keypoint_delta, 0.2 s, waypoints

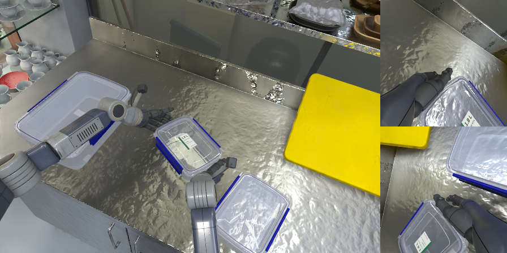R 105 740 490, -31 30 90, 67 74 -2, 31, tips 69 88 86, 32 129 109, 6 139 116, -21 130 110, -46 110 96. L 0 765 633, 84 49 -25, 2 -47 -88, 6, tips 66 -89 86, 29 -108 120, 6 -113 128, -18 -108 122, -45 -106 99. Camera 843, 7 76 65, 100 -9 0

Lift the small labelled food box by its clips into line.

R501511508490485498491496502t500500500i500500500m500500500r500500500l500500500 L509507499498493487499502494t503502501i500497499m500496499r499497499l503511505
